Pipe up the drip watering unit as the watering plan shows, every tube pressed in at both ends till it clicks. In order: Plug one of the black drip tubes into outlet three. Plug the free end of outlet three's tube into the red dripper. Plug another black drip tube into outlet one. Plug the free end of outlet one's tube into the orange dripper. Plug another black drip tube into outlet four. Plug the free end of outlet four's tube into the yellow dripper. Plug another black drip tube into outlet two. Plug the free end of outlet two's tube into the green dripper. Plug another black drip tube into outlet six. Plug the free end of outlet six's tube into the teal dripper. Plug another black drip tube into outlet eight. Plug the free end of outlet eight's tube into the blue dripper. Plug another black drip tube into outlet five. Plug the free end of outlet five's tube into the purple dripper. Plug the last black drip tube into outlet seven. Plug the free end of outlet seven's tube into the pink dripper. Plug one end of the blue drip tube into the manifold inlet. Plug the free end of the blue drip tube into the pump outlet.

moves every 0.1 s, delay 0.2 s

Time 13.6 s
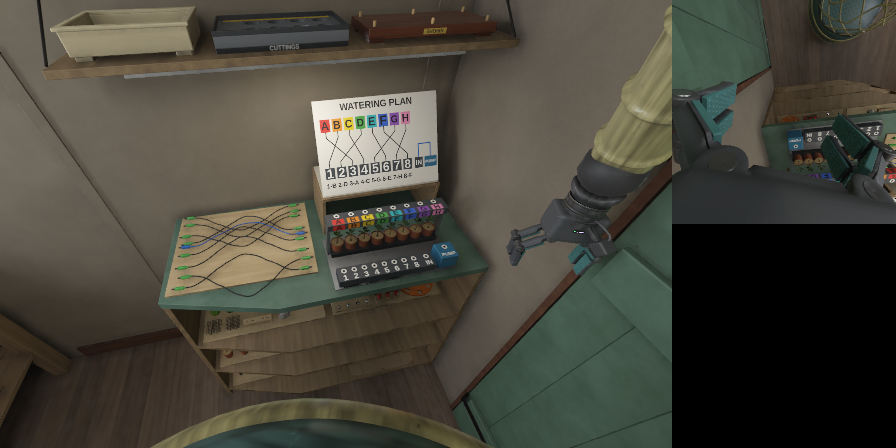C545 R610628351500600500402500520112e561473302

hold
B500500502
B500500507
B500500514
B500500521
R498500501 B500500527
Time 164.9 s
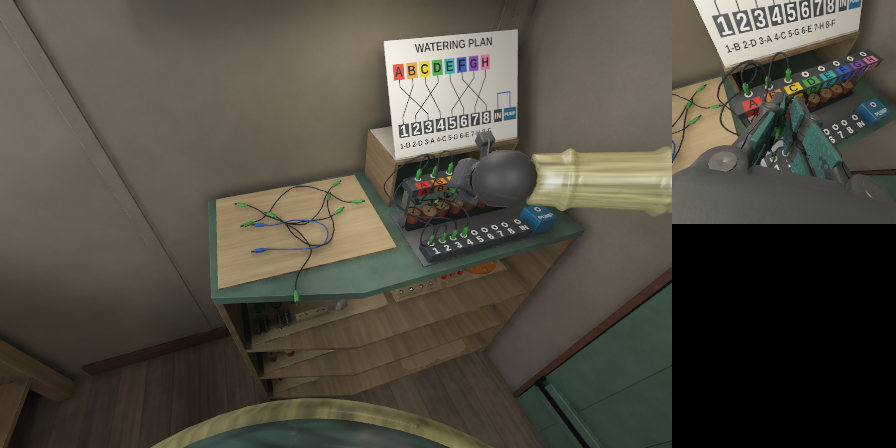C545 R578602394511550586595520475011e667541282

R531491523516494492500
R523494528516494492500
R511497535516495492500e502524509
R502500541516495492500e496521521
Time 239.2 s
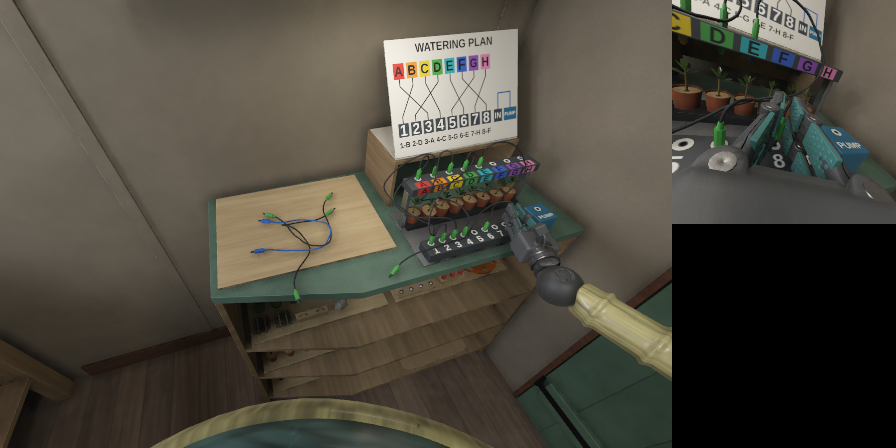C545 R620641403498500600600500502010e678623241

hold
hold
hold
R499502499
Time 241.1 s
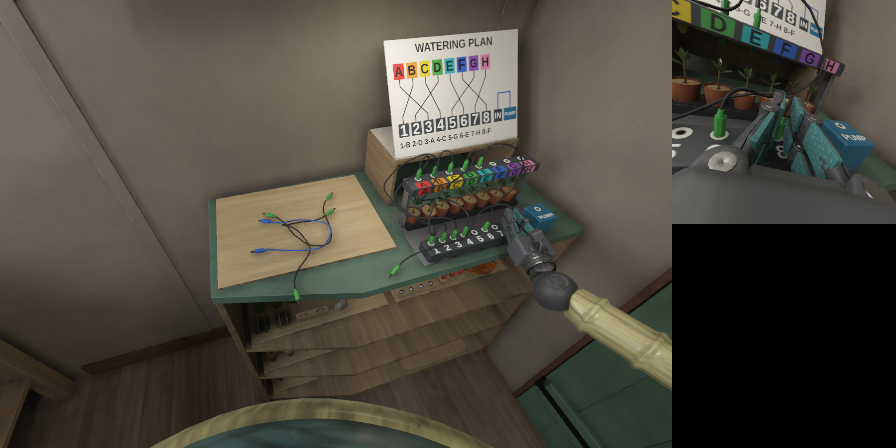C545 R621644404498498600600500502010e677626241

R498498499
hold
hold
R498499498500500500511
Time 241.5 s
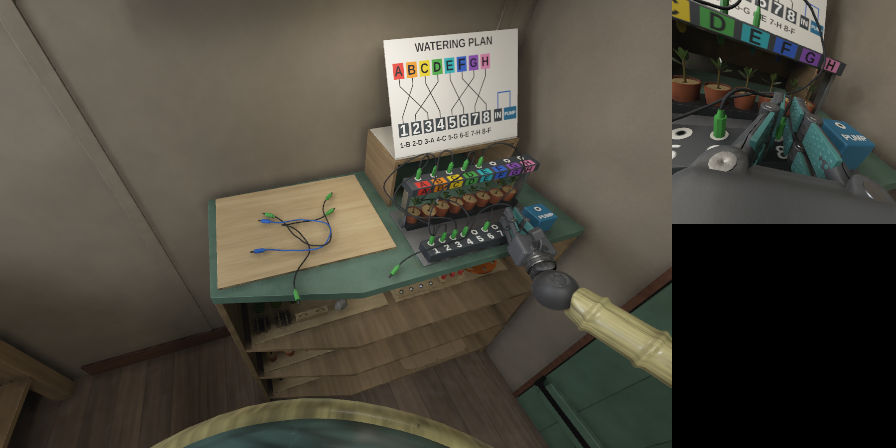C545 R620644403499499600600500501010e677625241

hold
hold
hold
R499500501
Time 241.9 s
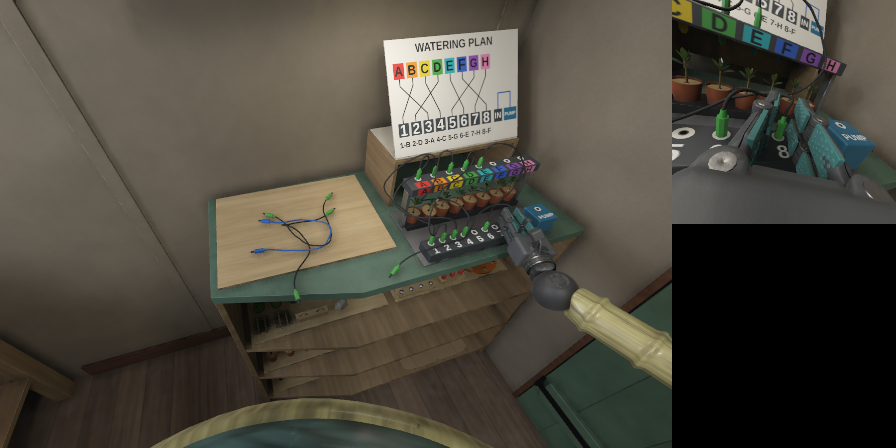C545 R620644403499499600600500501022e677625241

hold
hold
hold
R499498485495501502500
R497495471491502504500
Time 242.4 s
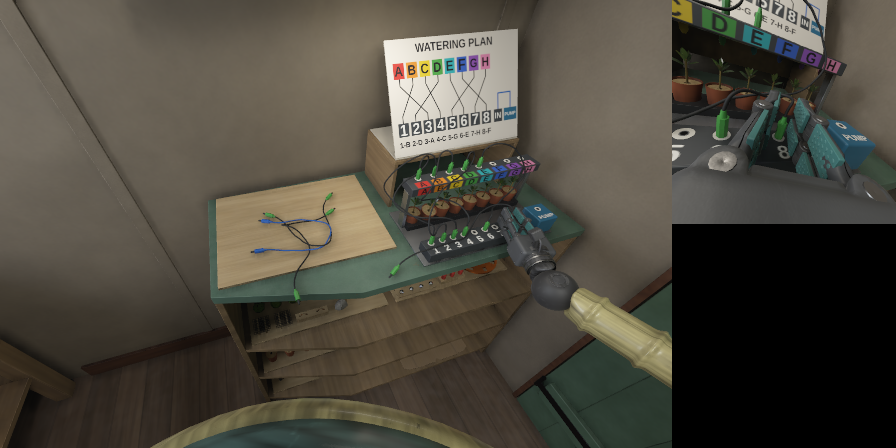C545 R620644403499499600600500501022e677625241

R489490469488503505500
R478490475484504506500
R470491482483505506500
R467491486483505506500
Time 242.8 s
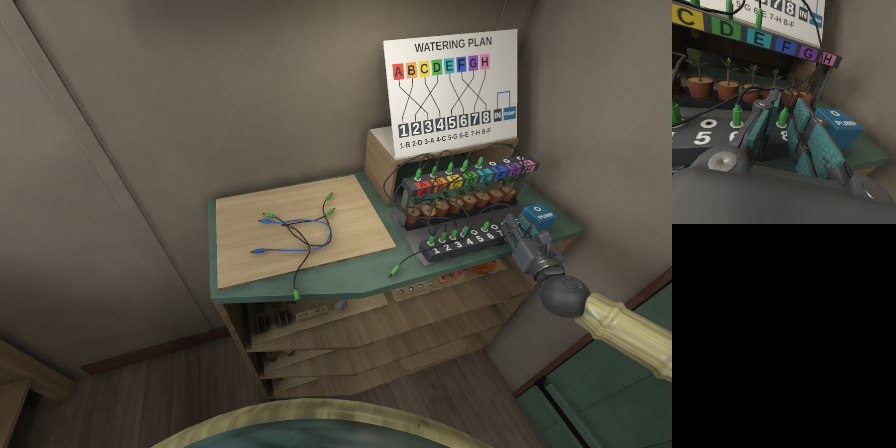C545 R617642393502514599600506497022e681613237

R465491488482505506500e497500525
R465490489482505506500
R464490490482505506500
R465490490483505506500
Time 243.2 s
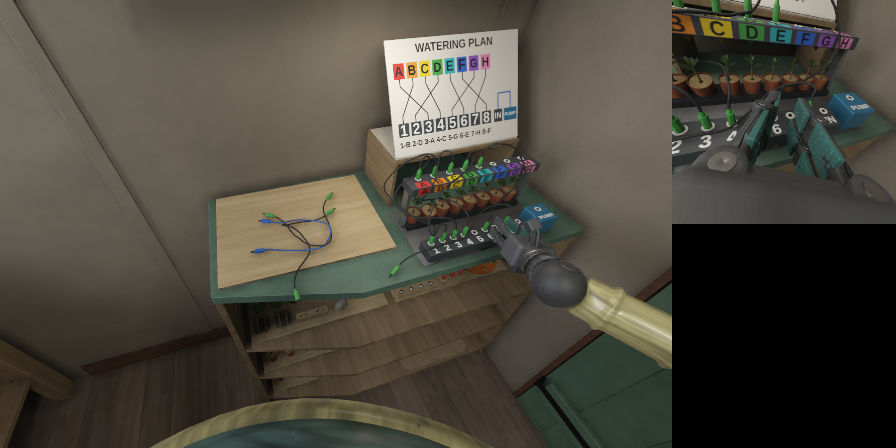C545 R601638385507541591598514486022e680611246

R464490490483505506500
R464489490482506506500e486505547
R464489490482506506500e483506548
R464489490483505506500
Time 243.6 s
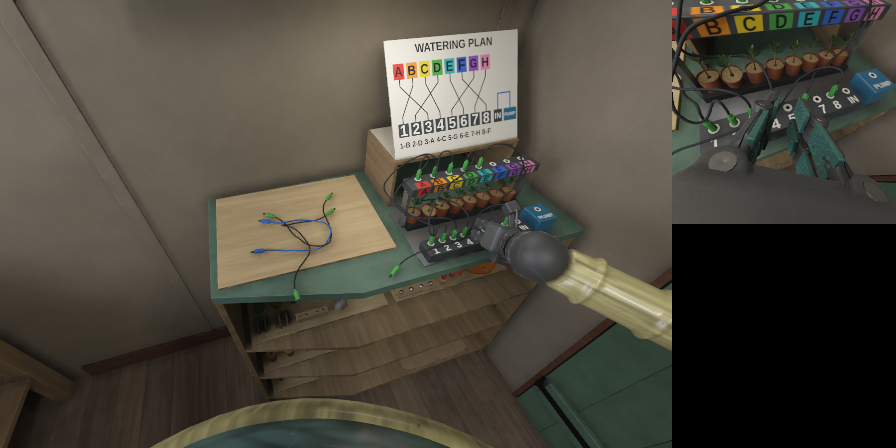C545 R587633381509564577595518474022e676612264

R464490490483505506500
R464491491482506506505
R464494492482506506500
R464497494483506505509e478487545
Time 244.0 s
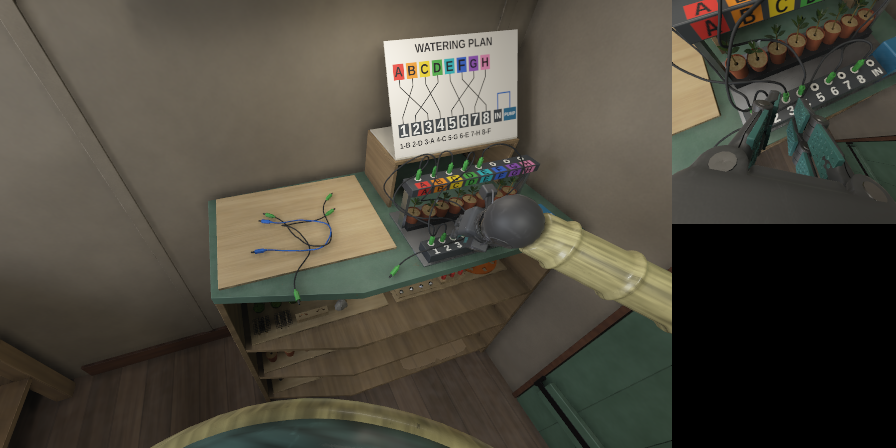C545 R574630377508579560591518464022e667613284

R464501496483506505500e481476542
R465506498483507505514e479479539
R466513501483507504500e478483536
R468520503482507504515e478483533
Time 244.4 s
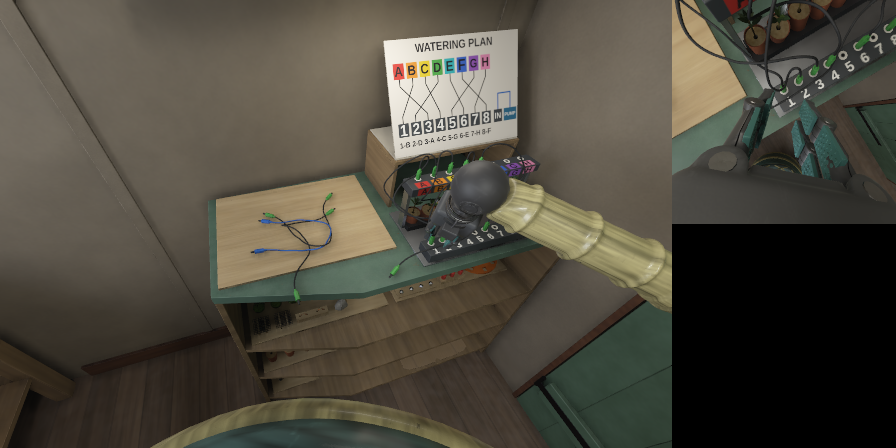C545 R559630374506592538586515451039e658606302

R471524505483506504500
R475527505485506504504e479504522
R484530503488505503500e486507513
R493528501491504502500e492511505
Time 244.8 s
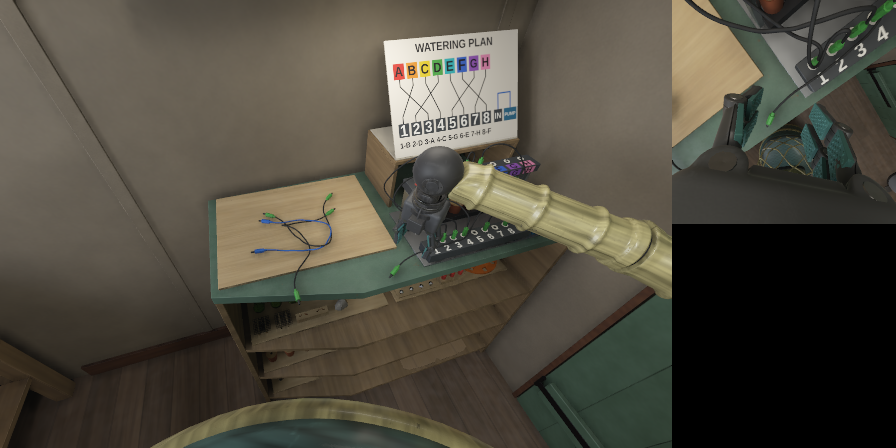C545 R544641376502599510579504439065e648603315

R497520500495502502500
R499512500498501501500
R500505500
R499502500
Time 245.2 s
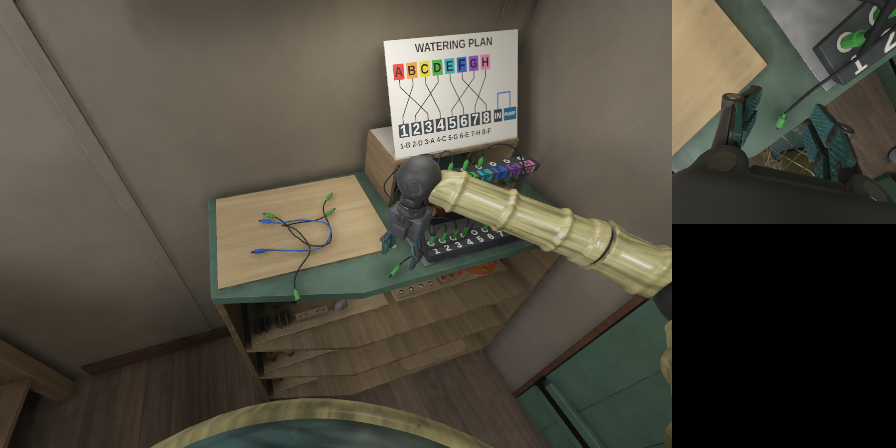C545 R542650376500600500577500436065e646607316

R500500500500500500500
R500500500
hold
hold
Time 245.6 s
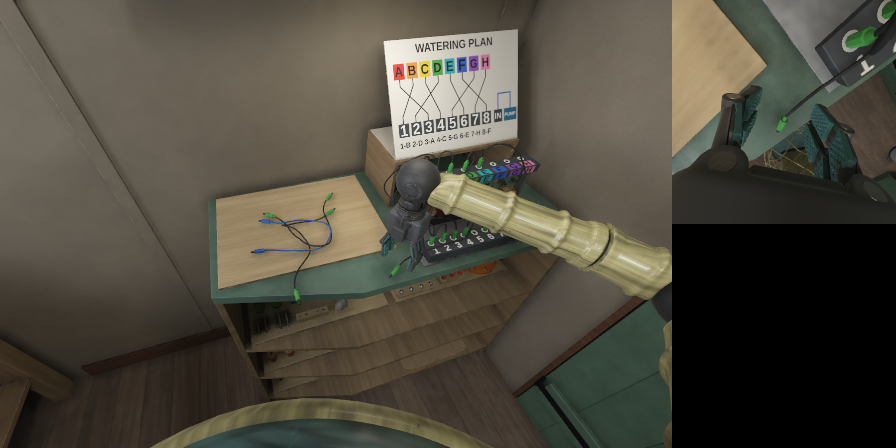C545 R542651376500600500577500436065e646607316

R499501498503501497495
R499502497507502494488
R498502496510502491500
R498501495511502489495e496487508
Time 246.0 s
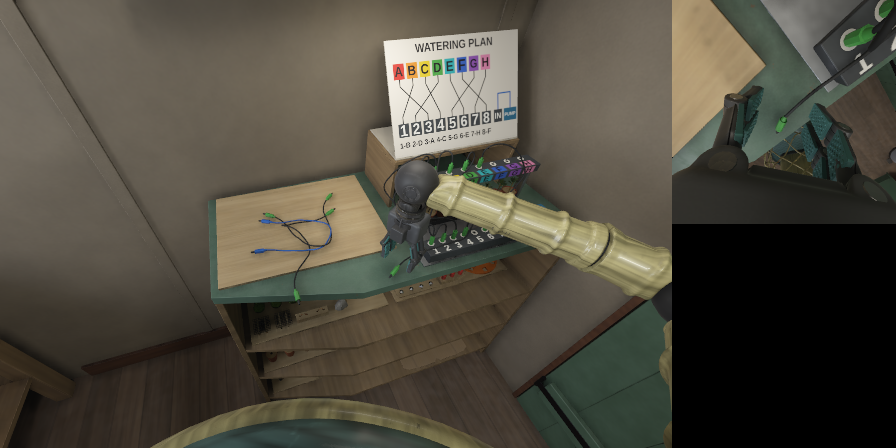C545 R542652376506600507575500434053e645606317

R498502495511503489500e494485510
R498503496511503490497e494483510
R498505496509502493500e495484508
R499507497506501495500e496488506
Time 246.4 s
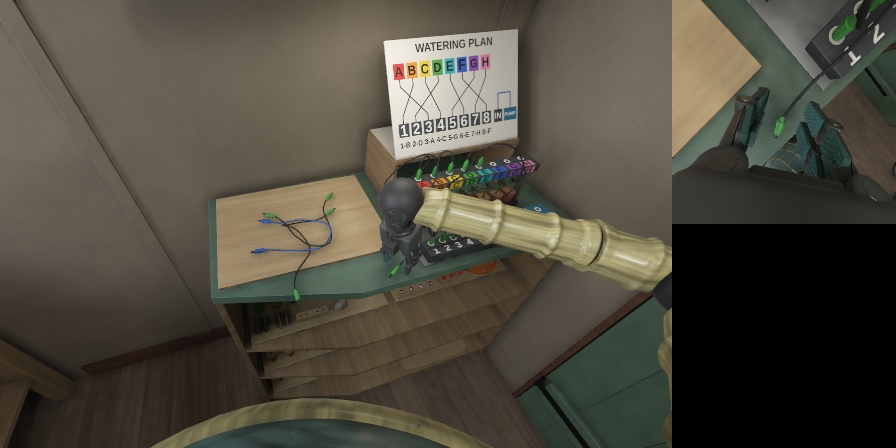C545 R542653374522595523573500431045e643600321

R500508498e497491504
R500506500e498490503
R500504501e500494501
R499503500
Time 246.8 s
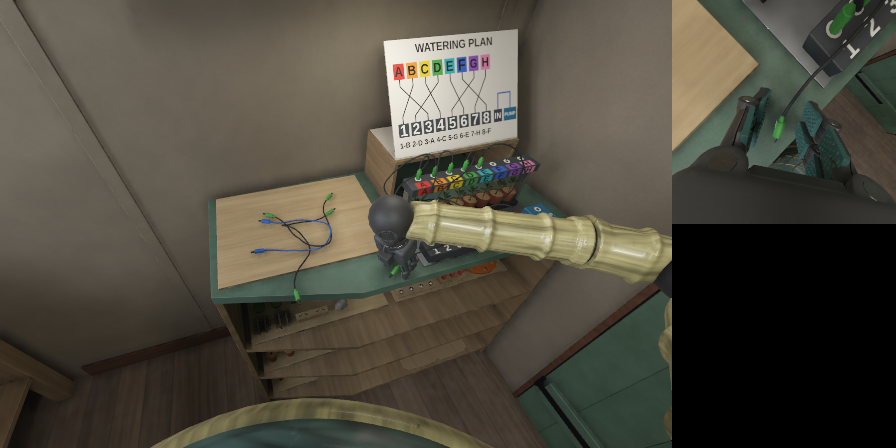C545 R542656373525593526572500431045e642595322

hold
hold
R500501500500500500490
R500501500500500500490
R500501500500500499490
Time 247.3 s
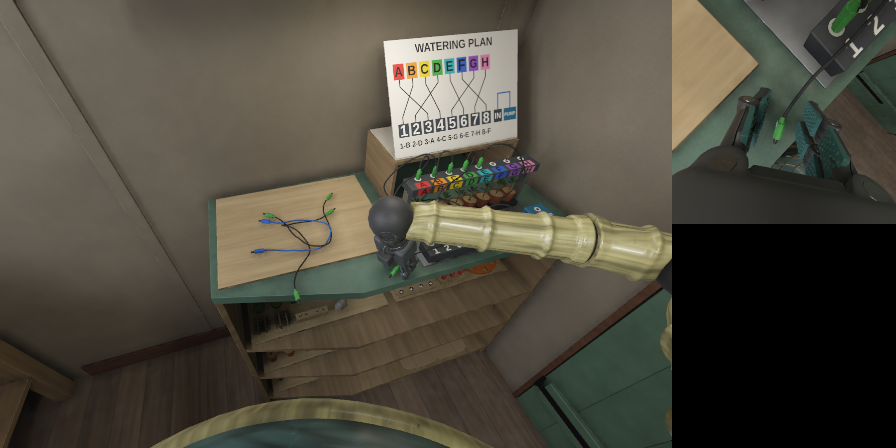C545 R542656373525593526572500431042e642595323

R500502500500500499466
hold
hold
R500501500
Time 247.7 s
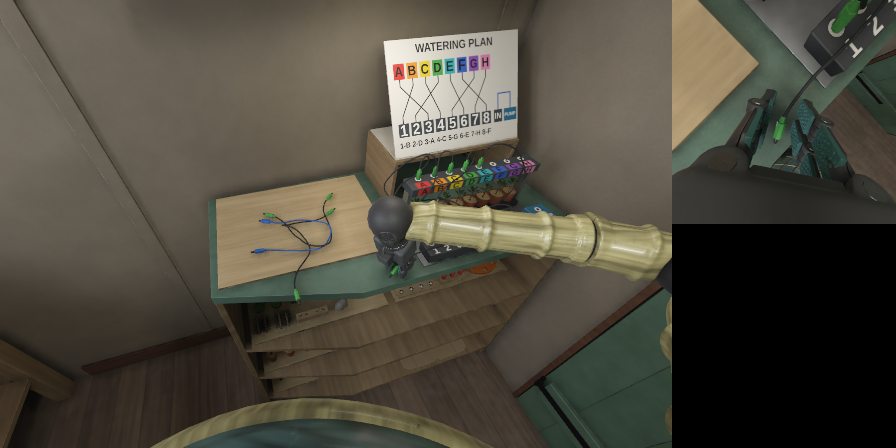C545 R542656373525593526572500431011e642595323

R500501500
R500501500500500500500
hold
hold
R502486500502499499500
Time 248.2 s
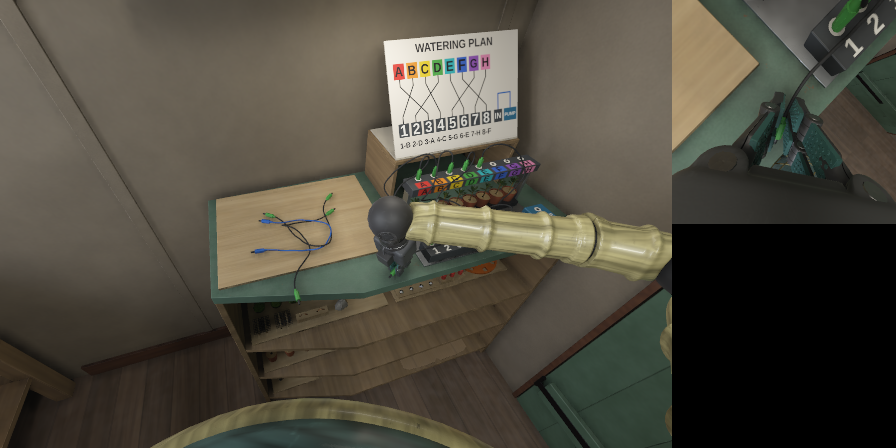C545 R542656373525593526572500431010e642595323

R504469501505497498500
R507455502507496497500
R510450503509495496500e511472493
R513448505510494496500e513472491
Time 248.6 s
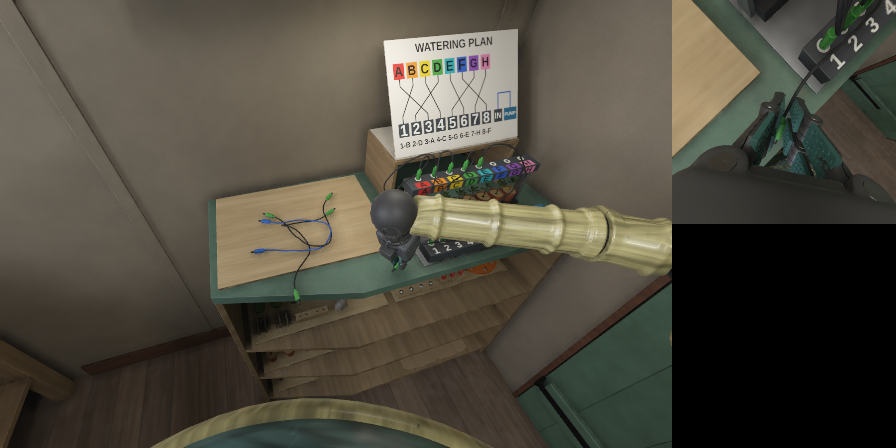C545 R544642374526590535575503434010e644587322

R516449507511494495500e515473487
R520451508511494495500
R524455510512494495500
R532460514513493494500
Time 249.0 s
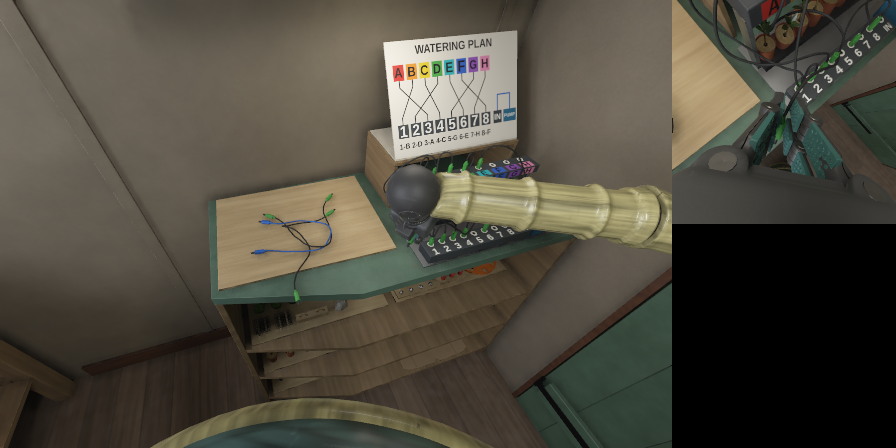C545 R550624376528582550581508442010e651576316

R538467517514493494500
R544476519514494494500e530498460
R547484521513494494500
R548489522513494494500
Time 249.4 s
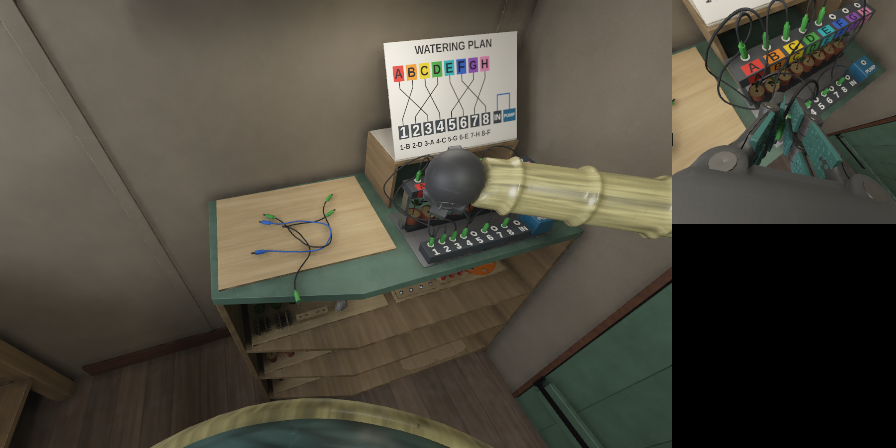C545 R567608383529568567587511452010e662570301

R548489522513493494500
R548490521513493494500
R548490521513494494500
R548491522513494494500
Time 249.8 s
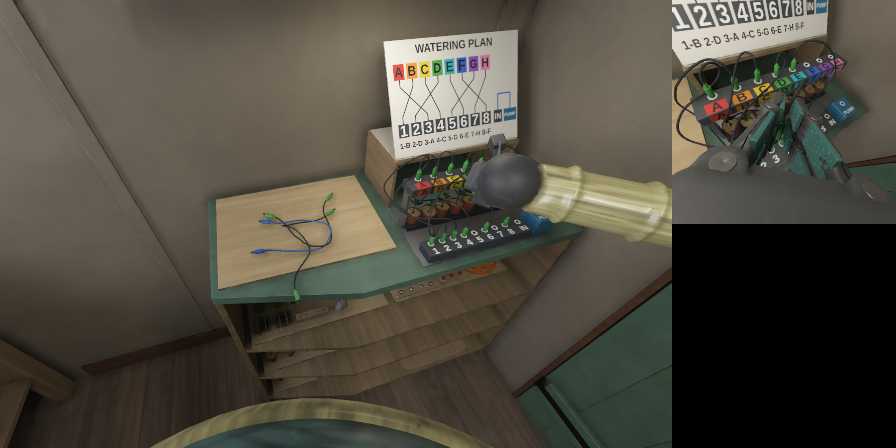C545 R590602394527549583593511464010e674571282

R546492524513494494500e516513462
R542492530514493494500
R535494537515493493500
R520497545515493493500
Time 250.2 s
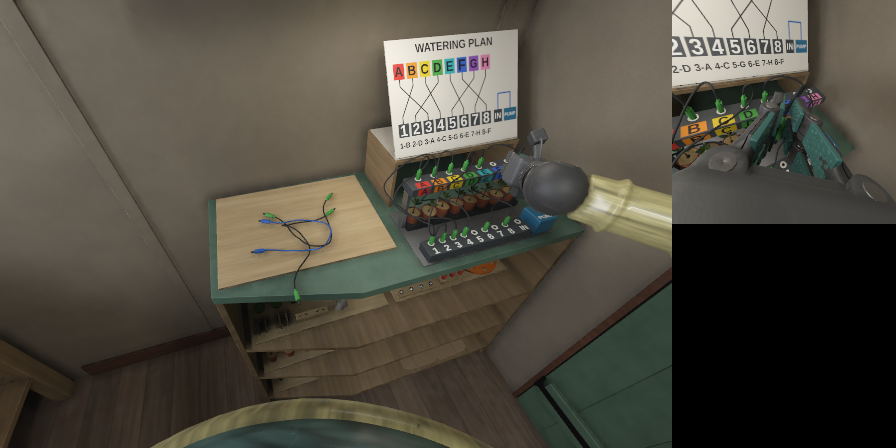C545 R609598406522530593596508475010e679575267

R505501550515494493500
R495505549513495494500
R491510542511495495500e488520529
R493517531508496496500e490522522
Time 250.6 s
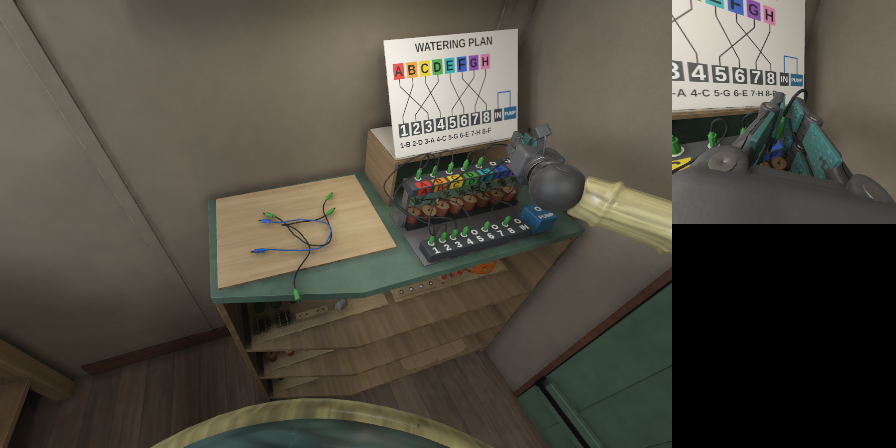C545 R613598424516511598599503483010e677580274

R496521520506498498500e492522515
R498518511504499499500
R498513505502499499500
R498506502
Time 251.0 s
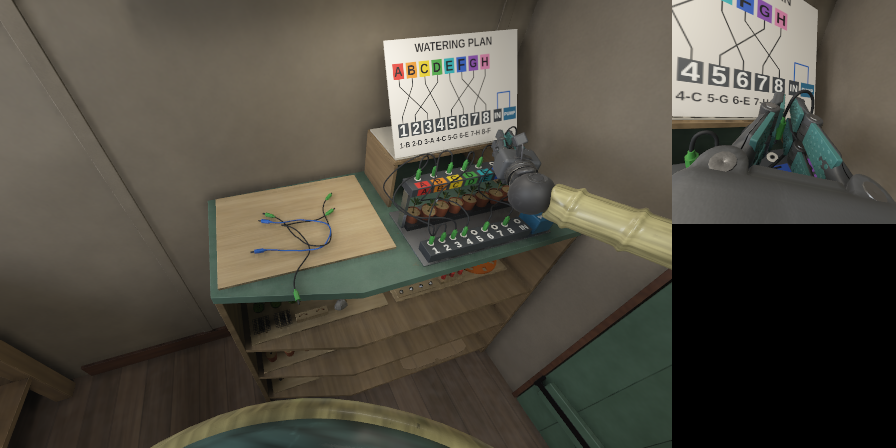C545 R611606434513501599599500487010e674589281

hold
hold
R499500500
hold
hold
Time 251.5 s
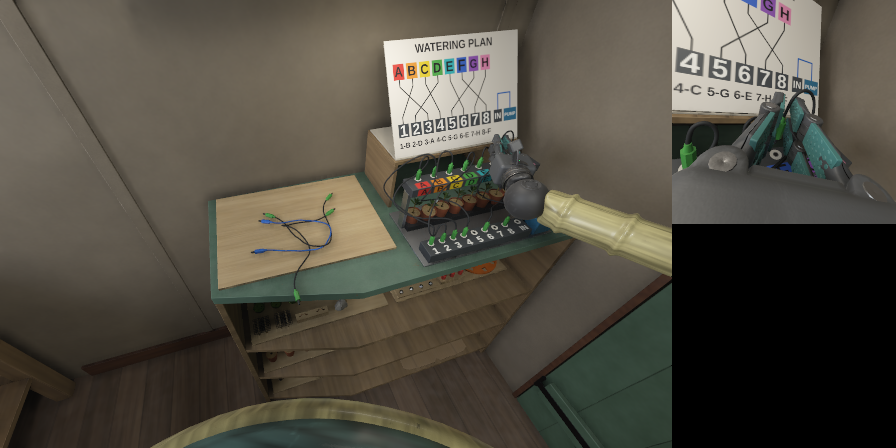C545 R611607435512500599599500488010e673590281

R501503500
R502506499
R503507499
R503507499501500500500
R502507500
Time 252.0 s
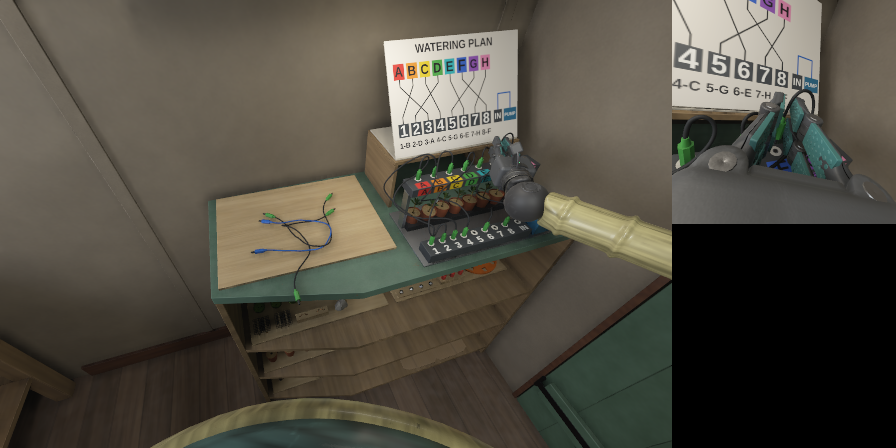C545 R612609435512500599599500488010e674591281

R500506500
R499506500
R499505500
hold
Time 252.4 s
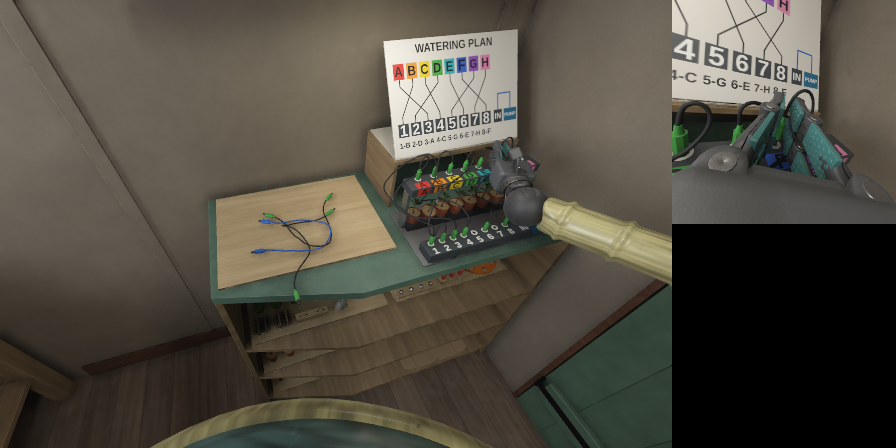C545 R612612435512500599599500488010e674592280

R499503500
hold
hold
R500504501
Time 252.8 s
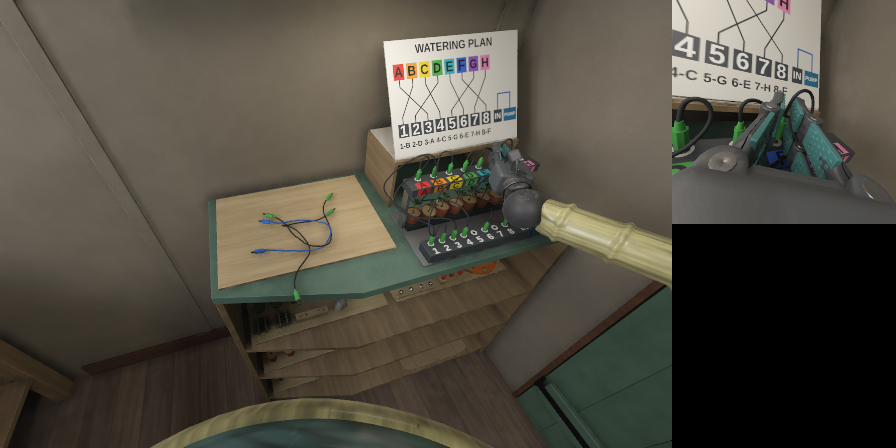C545 R612613435512499599599500488010e673593281

R500506501
hold
hold
R499507501
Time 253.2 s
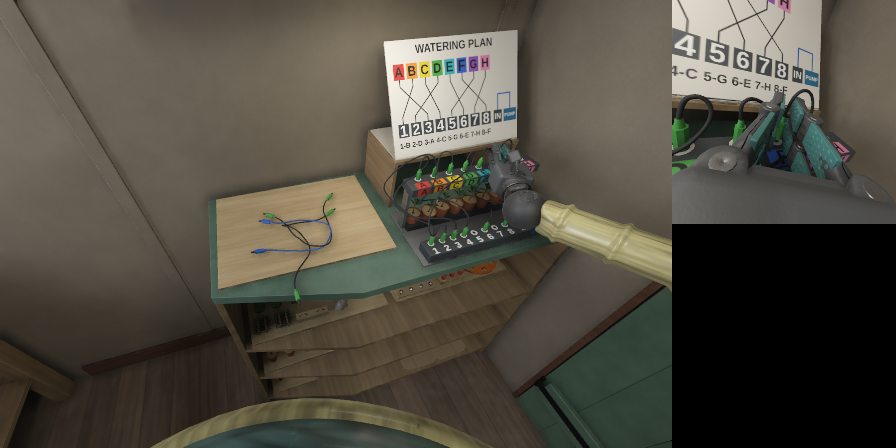C545 R612613435512499599599500488010e674593281

R499510501
R500511501
R500512501
hold
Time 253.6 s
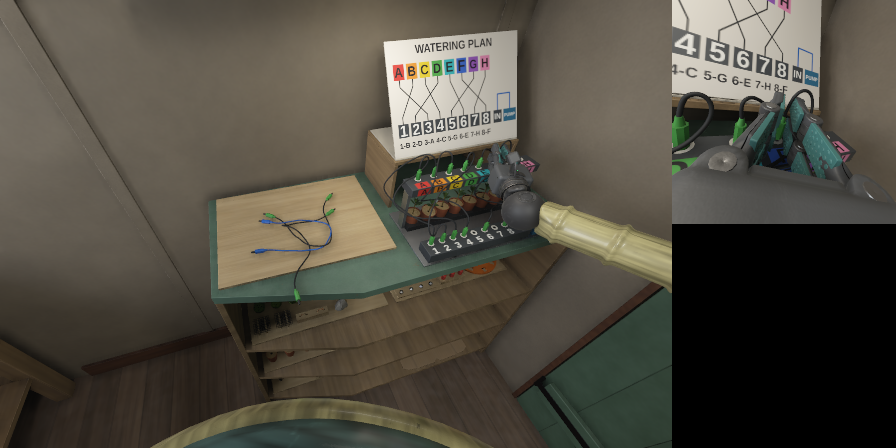C545 R612614435512498599599500488010e673594281

hold
R499503500
R498499500
R498498499
